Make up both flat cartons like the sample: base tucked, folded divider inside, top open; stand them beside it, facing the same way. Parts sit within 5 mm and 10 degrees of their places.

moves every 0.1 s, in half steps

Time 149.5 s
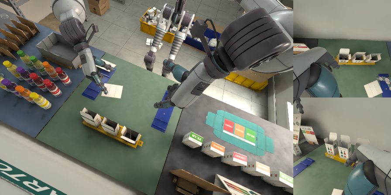C562 R469649352561579493491499400084t521487652i522628653m508554593e406601492 L524592312463572559514442580085t521514652i522371653m509445593e644570358

R498590504t500510501e511534503
R499584501t500511500i500494500e510530499
R499572501t500505500i500495500
R500562503t500505500
R499540499t500504500
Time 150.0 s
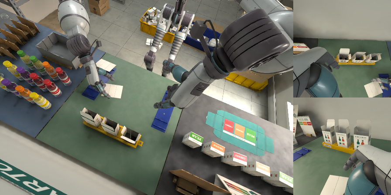C562 R469668353562578493491498400066t521498653i521615655m508554593e409609492 L524592312463572559514442580085t521514652i522371653m509445593e644570358

R500530500t500508501i500495501m500500498
R500518500t500502500i500499500m500500499
Rm500501500
Rt498501500m500500501
hold
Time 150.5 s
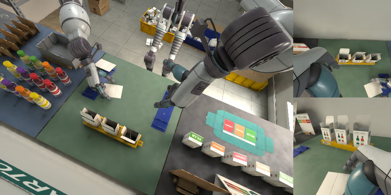C562 R468673353562579493491498400062t523502653i521613655m508555593e410611491 L524592313463572559514442580085t521514652i522371653m509445593e644570358

Rt498503500i501499500
Rt498506500i500495500
Rt498510500i500492500
Rt498513500i500490500
Rt498513500i500489500
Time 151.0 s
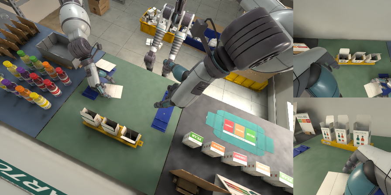C562 R469673353561579493491499400053t524507653i521605655m508554593e410611491 L524592313463572559514442580085t521514652i522371653m509445593e644570358

Rt497512500i500489500
Rt497512500i500495500
Rt497503500i500499500
Rt497503500i500496500m500500499
R500506500499498501500t497506499i501492499m500500496
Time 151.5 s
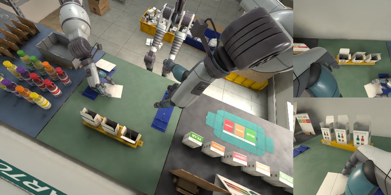C562 R469673353562579493491498400039t525516653i521596655m508554593e410611491 L524592313463572559514442580085t521514652i522371653m509445593e644570358

Rt497509499i501489499
Ri501490499m500500496
Rm500500496
Rm500500496
Rm500500496
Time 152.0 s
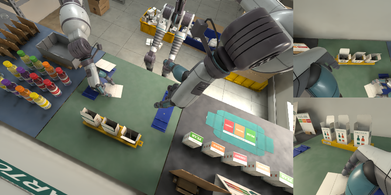C562 R469673353561579493492498400038t525516653i521594655m508554586e410611491 L524592313463572559514442580085t521514652i522371653m509445593e644570358

Rm500500496
hold
Rm500500496
hold
hold
Rm500501498
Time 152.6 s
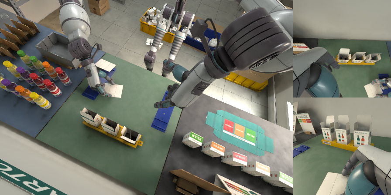C562 R469673353561579493492498400039t525516653i521594655m508555579e410611491 L524592313463572559514442580085t521514652i522371653m509445593e644570358

hold
hold
R501496501 Lt500494502i499508502
R501484501 Lt500490502i499512502
R500468500 Lt500487501i500514501
R500454500 Lt500488500i500512500
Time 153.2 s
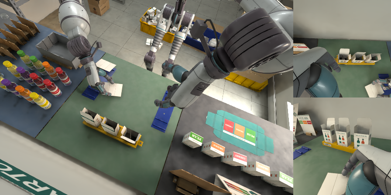C562 R469669353561579493492498400039t522516653i521595655m508555579e409610492 L524592312463572559514442580067t521502654i521385655m509445593e644570358

R503432500497500500500e489466505 Lt500491500i500510500
R504412499493502501500e486458508 Lt500491500i500510500
R513398493483506505500e484460515 Lt500490500i500511500
R527400488471510508500e488474519 Lt500490500i500511500
R536410483462510509500 Lt500490500i500511500
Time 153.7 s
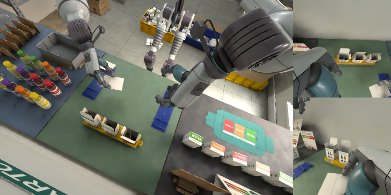C562 R472646350557579478487482402039t522516653i521595655m508555579e406602495 L524592312463572559514442580045t521488654i521401655m509445593e644570358

R537422481457512510500e505526517 Lt500490500i501511500
R539436483457512510500e516564517 Lt500491500i501511500
R540438481457512510500e528586512 Lt500491499i501512500
R539440480457512510500 Lt500490499i501511500
R537442478457512510500 Lt500490500i501505500
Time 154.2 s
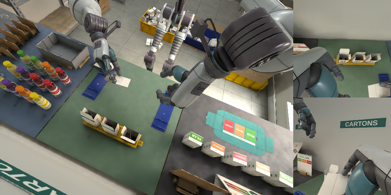C562 R481628344546570445481447417039t522516653i521595655m508555579e410616498 L524592312463572559514442580022t521474653i523417655m509446593e644569358

R537444478456514509500 Lt500491500i501504500
R536442477456514509500 Lt500491500
R536446477456514509500 Lt500500499i500504500
R533446477457514510500 L494500500t500501500i500501500
R529456481462514509500 L465504503t500499500
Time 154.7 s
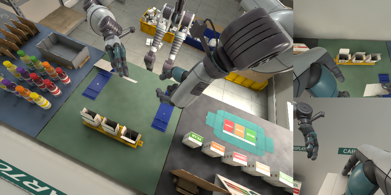C562 R490612337534547419480419445039t522516653i521595655m508555579e430646494 L523592312463572559514442580014t521468653i524421655m509445593e644570358

R523464484469512508500 L432504506
R512484489 L419506507t500496500
R500498494493504501500 L429504506i500503500
L457504504t500494499i501508498m500500497
Lt500499500i499500500m500501500
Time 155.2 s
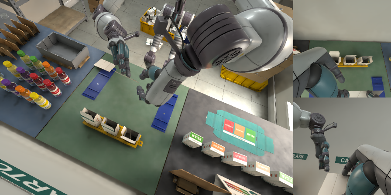C562 R492608335529539412480413455039t522516653i521595655m508555579e443658491 L507593314464572559514441580009t522463653i524423654m509445592e631570355

Lm500500501
R503500500 Li499495501
hold
hold
R497502500 L497500500
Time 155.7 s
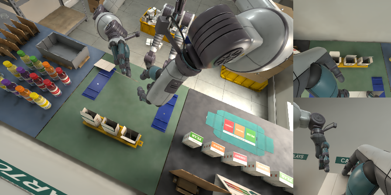C562 R492608335529539412480413455039t522516653i521595655m508555579e443658491 L508593314463572559514442580010t521463653i523421655m509445593e631570355

R497502500 L496500501
hold
hold
hold
L492520518497500506500e516512502
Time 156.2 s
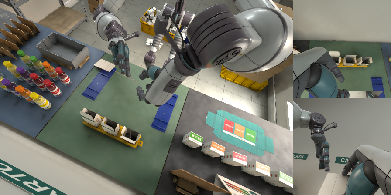C562 R492608335529539412480413455039t522516653i521595655m508555579e443658491 L507593314463572559514442580010t521463653i523421655m509445593e630570355

L483540538494502511500e528526504
L482546542e523528504
L484534529
L490518515
L494510505501500501500
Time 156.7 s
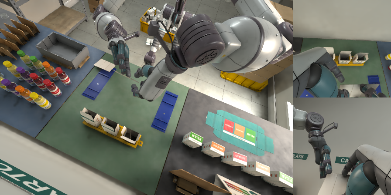C562 R492608335528539412480413455039t522516653i521595655m508555579e443658491 L503601321460572557517445582010t522463653i523421655m509445593e634575356

L500500500
hold
hold
Lt500498500i500503500
Lt500496500i501504500
Li501504500
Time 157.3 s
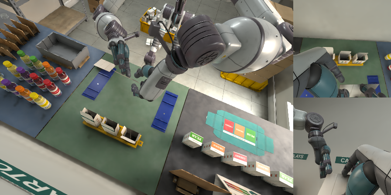C562 R492608335528539412480413455039t522516653i521595655m508555579e443658491 L503601321460571557518445581008t522462653i523422655m509445593e634575356

Lt500496500i501505500
Lt500497500i500504500
Lt500497500i500504500
Lt499497500i500504500
Lt500497500i501504500
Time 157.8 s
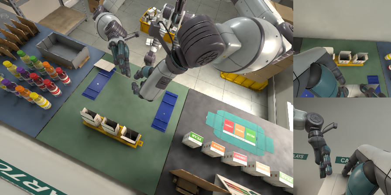C562 R492608335529539412480413455039t522516653i521595655m508555579e443658491 L503601321460571557518445581000t522457653i524428655m509445593e634575356

Lt500497500i501505500
Lt500497500i501505500
Lt500497500i500504500
Lt500497500
Lt500501500i500501500
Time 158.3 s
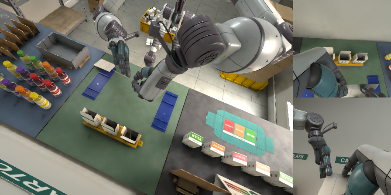C562 R492608335529539412480413455039t521516653i521595655m508555579e443658491 L503601321460571557518445581000t522453653i525434655m509445593e634575356

Lt500498499i501504498m500500499
Lt500494498i501508497m500501496
Lt501491497i502509497
Lm500500496
Lm500500496
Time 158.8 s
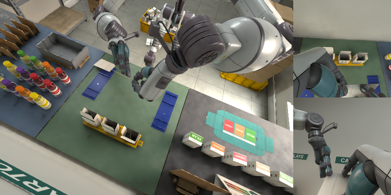C562 R492608335529539412480413455039t521516653i521595655m508555579e443658491 L503602321460571557518445581000t521452653i526436655m509446589e634575356

Lm500500496
Lm500500496
Lm500500496
L503498500
Lm500500496
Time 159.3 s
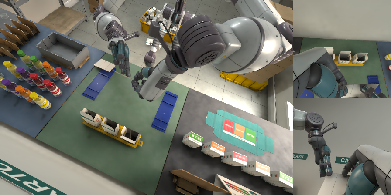C562 R492608335528539412480413455039t521516653i521595655m508555579e443658491 L503602321460571557518445581000t522452652i526436655m509446584e634575356

hold
L501500499
Lm500499498
hold
Rt500506500i501495499m500500503
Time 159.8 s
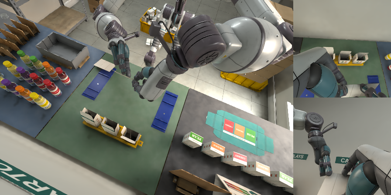C562 R492608335529539412480413455039t521516653i521595655m508555579e443658491 L503601321460571557518445581000t522452653i526436655m509445580e635575356

Rt500501500i500503500m500500507
Rt500496500i500509500m500497511
Rt500495500i500510500m500499510
Rm500500507
Rt500498500i500503500m500501504
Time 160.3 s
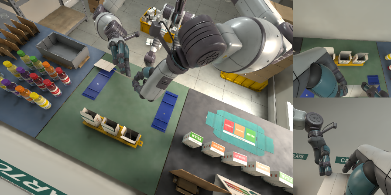C562 R492608335528539412480413455046t521512653i522604655m508554591e443658491 L503601321460571557518445581000t522452652i526436655m509445579e635575356

hold
R500500503
R497494514i500499500
R492488527
R486482541
R483480543501500499500t500502500
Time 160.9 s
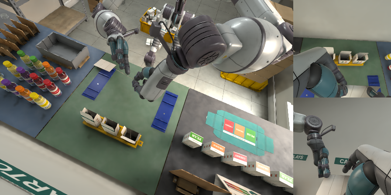C562 R491607339528539412480413455047t521512653i522604655m508554593e440657495 L503601321460571557518445581000t522452652i526436655m509445579e635575356

R476484530511502495500t500506500i500496500 L499504499493500501500
R473490512522504488500t500509500i500492500 L499508499487500504500t502492498i500507497m500499499
R469492499527504485500t500511500i500489500 L500510497486500505500
R468494498529504487500t500511500i500489500 L500510497486498505500
R466492499529506487500t500510500i501489500 L500508497486498505500
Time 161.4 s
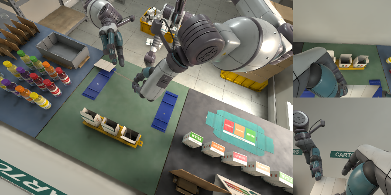C562 R483604344530551419471424442031t521523653i522594655m508554593e429646497 L503603320458575550519453586000t522452653i525436655m509444578e638576356

R467492500529506487500t500509500i501489500 L500510500484500507500
R470492498529506487500t500509500i501489500 L500510500484500507500
R470492495529506487500t500508500i500494500 L500510500486500505500
R473494492527506485500t500503500i500495500 L500508497486500505500
R475496491529506487500t500503500i500498500e475450474 L500508497486500505500
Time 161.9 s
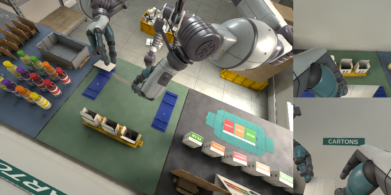C562 R476603344534565432459445427012t522535653i523581655m508554593e421633492 L503606320454579540521466592000t522452653i525436655m509444578e642579357

R479496487529506487500t500502499i501495499m500500499 L500510497484498507500
R481494485529506487500t500501500i500499500m500501500 L499508499486498508500
R488498481529504487500t500501500 L499512499487500507500e518504505
R491496478529506487500m500500501 L500508497486500505500
R495498474529506487500i500501500 L499508499486500505500
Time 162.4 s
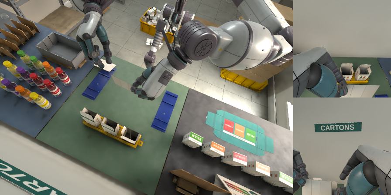C562 R472603340540576448450471419010t522536653i523579655m508555593e418623482 L503608319450582529521479595000t522452653i525436655m509444578e646580359

R499498473527506485500 L499510499484500507500
R501498469527506485500 L500510497484498507500
R504498469527506488500 L500510500486498505500
R504500472524504491500
R504500475522504491500 L500502500
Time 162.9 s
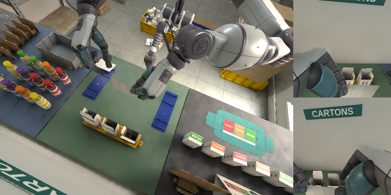C562 R473603334547581465444497417010t522536653i523579655m508554593e421617467 L502610318446582519521492597000t522452653i525436655m509444578e649583360

R502500479517504492500
R501500483513504493500
R502500490507502496500
hold
hold
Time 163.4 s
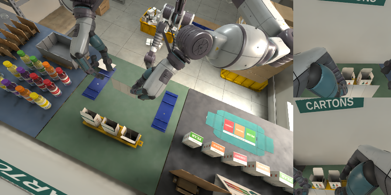C562 R473603330551582472442508419010t522536653i523579655m508554593e424615460 L502610318446582519521492597000t522452653i525436655m509444578e649583360

hold
hold
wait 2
R503498500
hold
hold
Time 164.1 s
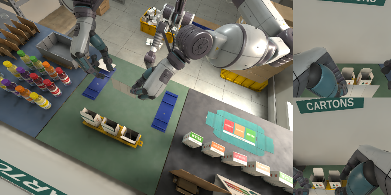C562 R474603330550582472442508419010t522536653i523579655m508554593e424615460 L502610318446582519521492597000t522452653i525436655m509444578e649583360

hold
R513522502504506496500e501504499
R525542504510512493500
R530548499
R523534492503504497500
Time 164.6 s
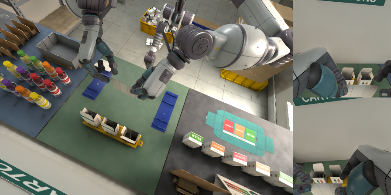C562 R478609331551581473438513422010t522536653i523579655m508554593e425617460 L502610318446582519521492597000t522452653i525436655m509444578e649583360

R513522493
hold
hold
Rt500502500i500498500
Rt500505500i501495500
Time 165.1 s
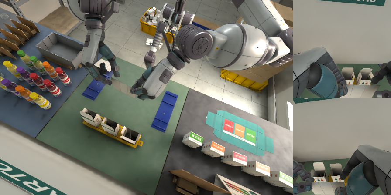C562 R479612330552581473438514423010t522537653i523579655m508554593e426618459 L502610318446582519521492597000t522452653i525436655m509444578e649583360

hold
Rt499505500i500495500
Rt499504500i500495500
Rt499504500i500495500
Rt500505500i501495500
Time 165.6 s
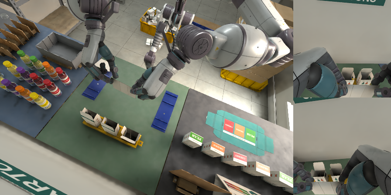C562 R479612330552581473438514423000t521544653i524571655m508554593e426618459 L502610318446582519521492597000t522452653i525436655m509444578e649583360

Rt501505500i501495500
Rt501505500i501495500
Rt500505500
Rt500502499i500497499m500500499
Rt501505498i501494498m500500497
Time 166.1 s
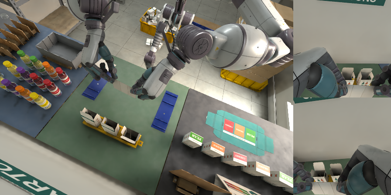C562 R479612330552581473438514423000t521549653i525567655m508554593e426618459 L502610318446582519521492597000t521452653i525436655m509444578e649583360

Rt501508496i501490496m500499496
Rt501509497m500500496
R497500497m500500496 L499502499499500501500
R493506484499498501500m500500496 L497506494
R490512471m500500496 L496512490499500501500
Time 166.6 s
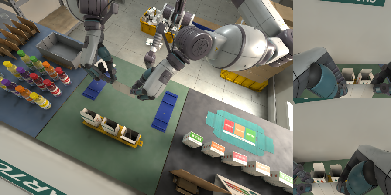C562 R478612328551581473439513422000t522549653i525565655m508554586e427618459 L502611317446582518521493597000t522452653i525436655m509444578e649583360

R487516463499498501500m500500496 L492514486499498501500
R487514460 L490516487499498501500
R490514463497498503500m500500496 L486516488497498503500
R493514463 L485516490
R495514463497500503500m500500497 L483514488499498501500
